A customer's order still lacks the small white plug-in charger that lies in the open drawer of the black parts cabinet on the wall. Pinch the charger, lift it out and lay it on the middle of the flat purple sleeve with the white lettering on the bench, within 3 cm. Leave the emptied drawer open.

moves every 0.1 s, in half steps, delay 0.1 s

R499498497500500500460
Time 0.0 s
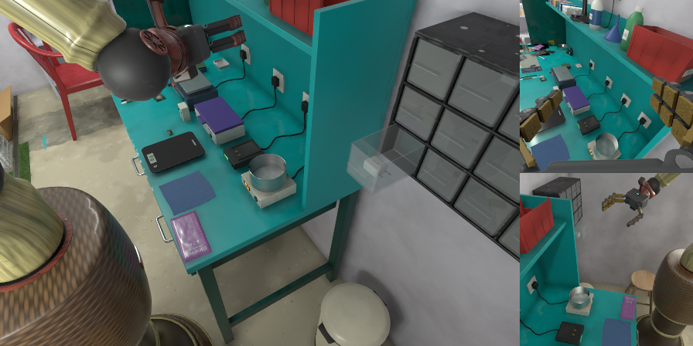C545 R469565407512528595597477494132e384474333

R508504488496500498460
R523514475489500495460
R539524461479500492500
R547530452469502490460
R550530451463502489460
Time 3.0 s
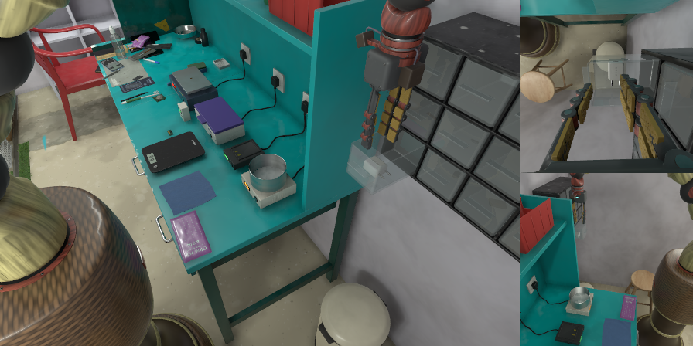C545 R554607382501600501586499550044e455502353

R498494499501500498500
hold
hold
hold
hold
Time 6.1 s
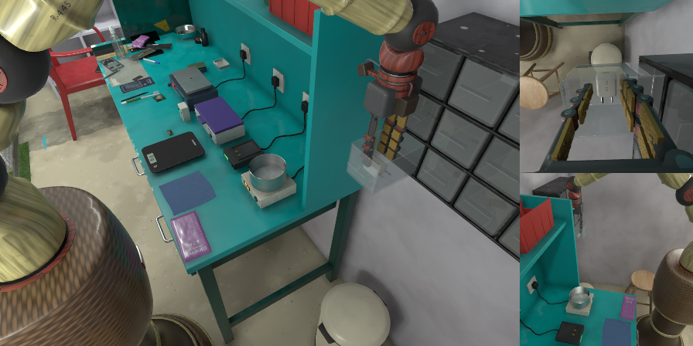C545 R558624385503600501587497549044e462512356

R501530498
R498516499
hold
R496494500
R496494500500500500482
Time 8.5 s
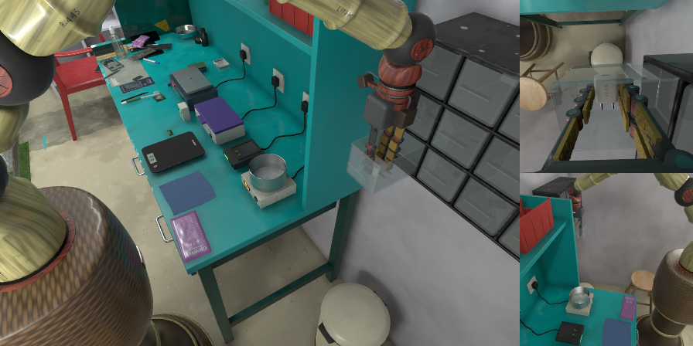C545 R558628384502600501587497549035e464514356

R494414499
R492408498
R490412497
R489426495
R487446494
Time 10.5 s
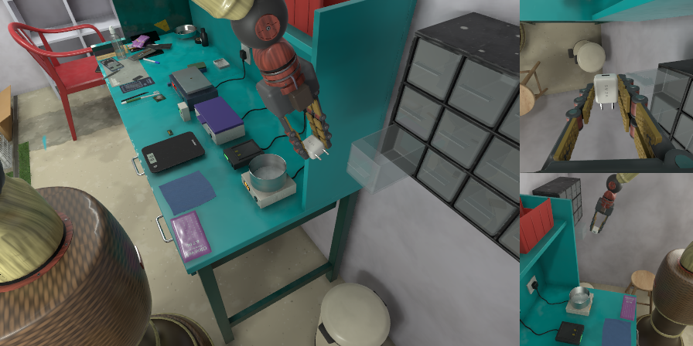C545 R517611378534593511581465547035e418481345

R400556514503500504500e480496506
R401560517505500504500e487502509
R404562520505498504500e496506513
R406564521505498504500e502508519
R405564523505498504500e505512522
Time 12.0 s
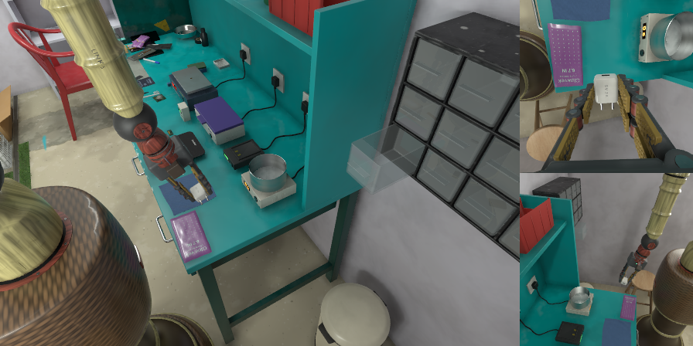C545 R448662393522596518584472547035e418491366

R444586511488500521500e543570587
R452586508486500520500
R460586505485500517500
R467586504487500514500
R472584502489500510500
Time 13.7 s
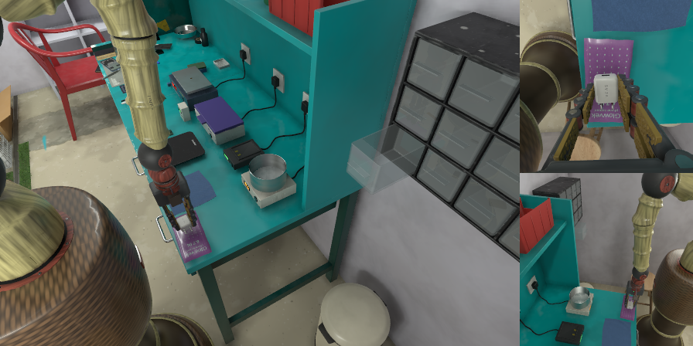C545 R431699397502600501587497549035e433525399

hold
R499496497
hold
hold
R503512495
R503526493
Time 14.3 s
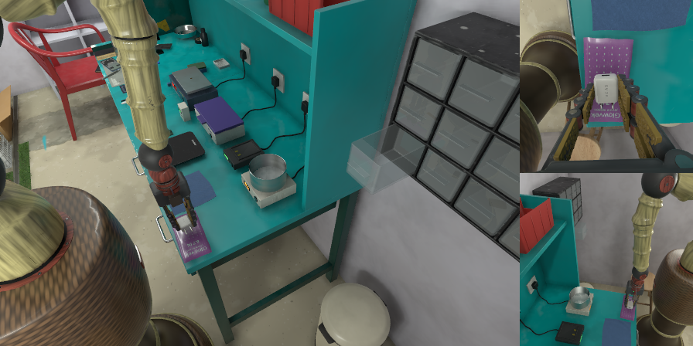C545 R431699397502600501587497549035e433525399

R504534491
R505528494
R501516494
hold
hold
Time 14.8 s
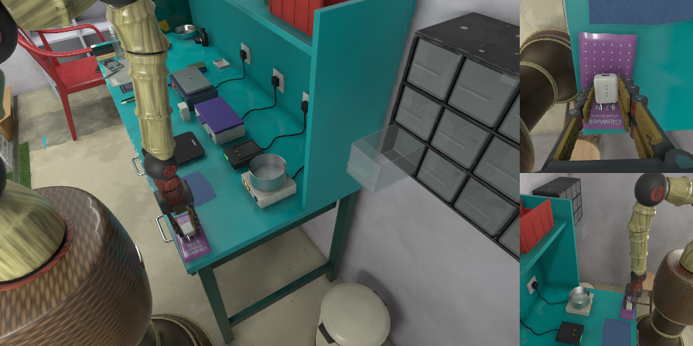C545 R432706396502600501587497549035e437533400

R500496496
hold
R501498498500500500517
hold
hold
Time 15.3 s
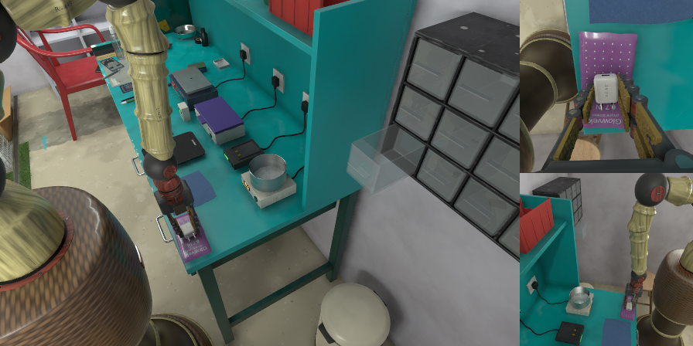C545 R432706395502600501587497549035e437533400

hold
hold
hold
hold
hold
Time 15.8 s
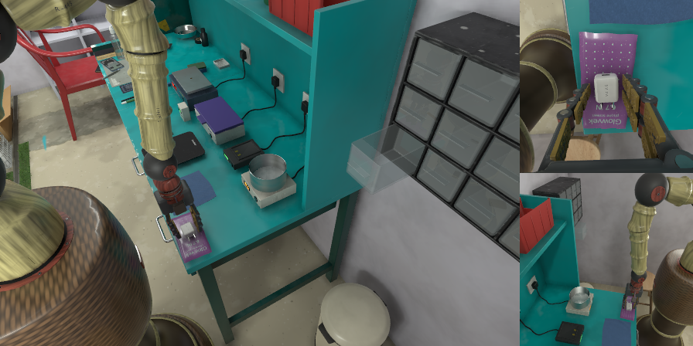C545 R432706396502600501587497549052e437533400

R499482497
R497456496
R499424497504500495500
R498400499511500490500
R500390500518500486500
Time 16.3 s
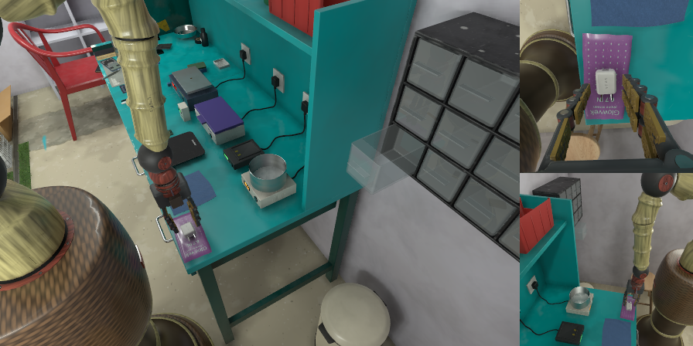C545 R432696395504600503587495549052e434525397

R500390500520500485500
R503406499518500486500
R504428502511500490500
R502456501
R502478501
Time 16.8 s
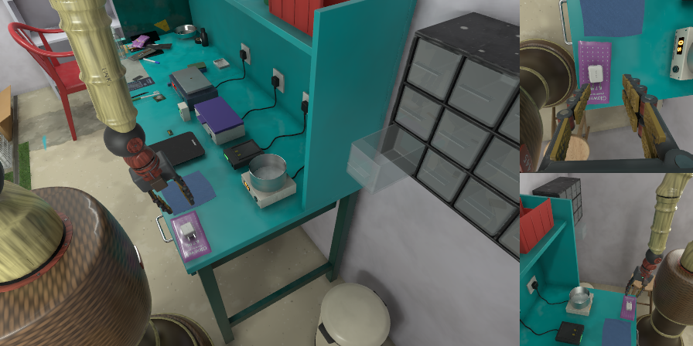C545 R432673396515597517585479547052e421503382

Re509498504
hold
R499498497
hold
hold
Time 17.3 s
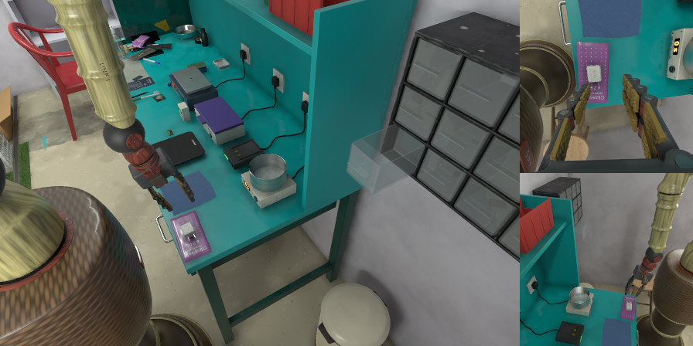C545 R433672396515597516585479548052e420500380

hold
hold
hold
hold
hold
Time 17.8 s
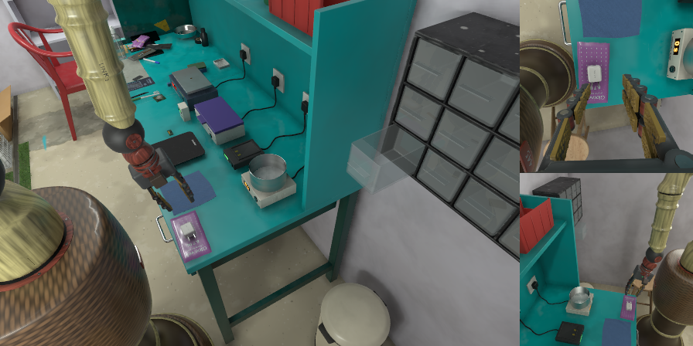C545 R433672396515597516585479548052e420500380

hold
hold
hold
hold
hold
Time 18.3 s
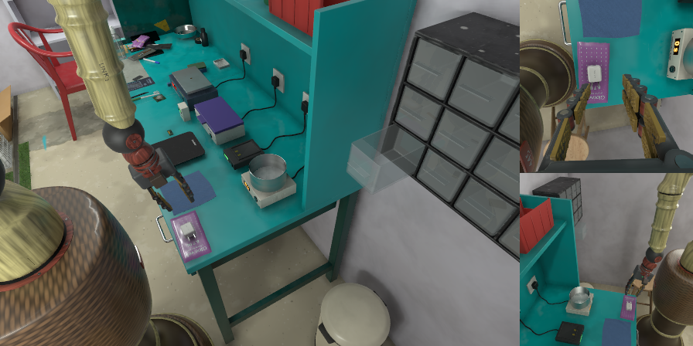C545 R433672396515597516585479548052e420500380

done
